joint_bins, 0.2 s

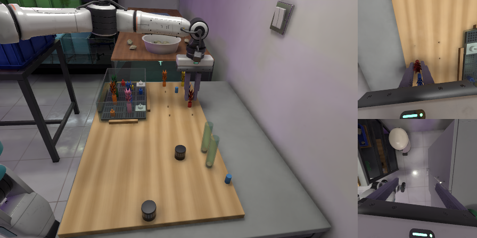R joints -32 126 30 88 121 -85 16, 460 -420 233, 0 0 -100, 0 -100 0, 128. L joints 86 50 -90 42 -90 87 95, 558 523 65, 0 0 -100, -98 -21 0, 24. Torso joints 351. Base. Camera 542 -206 486, -3 81 -59, 100 8 6

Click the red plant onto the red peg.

128 128 128 128 128 128 128 255 128 128 128 128 128 128 128 1 128 128 128 128
